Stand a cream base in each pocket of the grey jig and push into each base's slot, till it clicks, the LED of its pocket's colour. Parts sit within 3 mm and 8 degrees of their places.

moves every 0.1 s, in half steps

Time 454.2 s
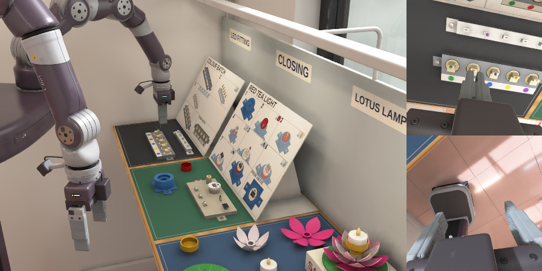C523 R440638452500600500488500401094e413518463 L461656659500600500529500404004e430545628

L499496498499500498500
hold
hold
L499510498
L499520498
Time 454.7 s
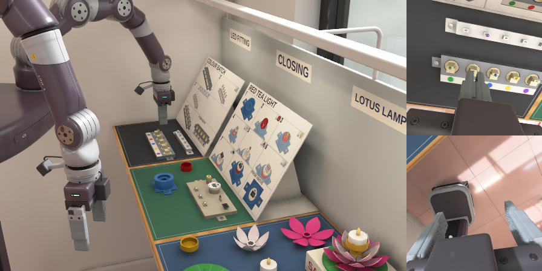C523 R440638452500600500488500401094e413517463 L461657659500600500529500404004e430545629

L499524498
L499520498
L497516499
L497510499
L499510498
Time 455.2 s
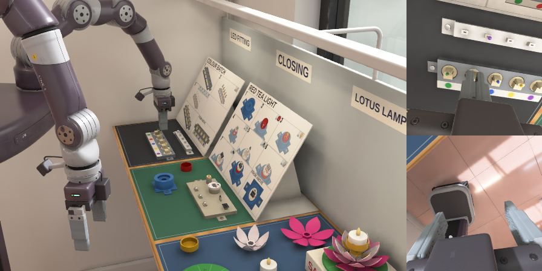C523 R440638452500600500488500401094e413517463 L461662659500600500529500404004e431550630

L499510498
L499512498
L496516498
L496516498
L497512499
